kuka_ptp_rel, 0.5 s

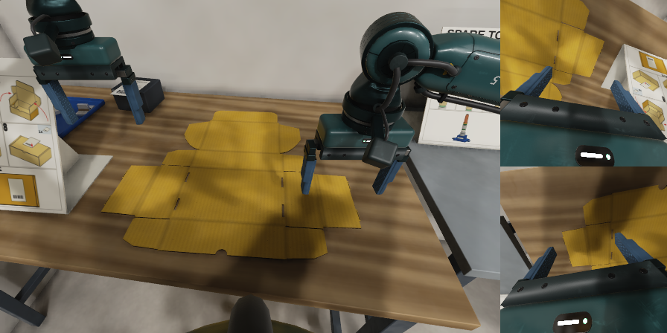R joints 98 44 -84 116 -80 98 -107, 388 -151 127, 0 0 -100, 0 100 0, 110. L joints 119 46 -104 89 109 -97 42, 487 255 197, 0 0 -100, 0 100 0, 110. Torso joints 261. Base. Head 0 42. Camera 113 1 416, 74 0 -67, 0 -100 0

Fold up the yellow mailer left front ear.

R: PTP_REL {A1 -4.93, A2 -5.15, A3 1.93, A4 -4.30, A5 -1.83, A6 -9.38, A7 2.44}
R: GRIP(65.7)
L: PTP_REL {A1 -3.44, A2 5.93, A3 -0.11, A4 13.76, A5 -1.84, A6 5.92, A7 5.66}
L: GRIP(64.9)
